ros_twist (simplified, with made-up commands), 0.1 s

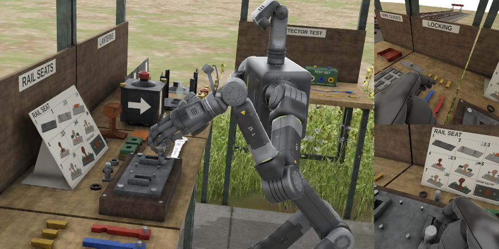R 421 45 117, 14 47 -87, 96 -30 0, 16, tips 17 13 124, 19 44 117, 7 44 70, -10 40 63, -21 39 56. L 417 403 320, 32 -56 -77, -87 -50 0, 96, tips 15 12 123, 21 -106 124, 4 -106 125, -13 -107 122, -28 -104 102. Base. Camera 573 1761 794, -14 -94 -31, -99 13 6

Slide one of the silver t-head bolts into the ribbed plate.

right_twist: {linear: {x: -0.055, y: 0.025, z: 0.001}, angular: {x: 0.05, y: 0.01, z: -0.28}}
right_gripper: {position: 0.006}
right_thumb: {thumb_x: -0.031, thumb_y: -0.194, thumb_z: 0.062}
right_index: {index_x: -0.051, index_y: 0.328, index_z: 0.094}
right_middle: {middle_x: 0.000, middle_y: 0.000, middle_z: 0.063}
right_ring: {ring_x: 0.000, ring_y: -0.001, ring_z: 0.043}
right_little: {little_x: -0.008, little_y: 0.000, little_z: 0.035}
left_twist: {linear: {x: 0.004, y: -0.002, z: -0.001}, angular: {x: 0.00, y: 0.00, z: 0.00}}
left_gripper: {position: 0.096}
left_thumb: {thumb_x: 0.000, thumb_y: 0.000, thumb_z: 0.000}
left_index: {index_x: 0.000, index_y: 0.000, index_z: 0.000}
left_middle: {middle_x: 0.000, middle_y: 0.000, middle_z: 0.000}
left_ring: {ring_x: 0.000, ring_y: 0.000, ring_z: 0.000}
left_little: {little_x: 0.000, little_y: 0.000, little_z: 0.000}
cmd_vel: {linear: {x: 0.000, y: 0.000}, angular: {z: 0.00}}
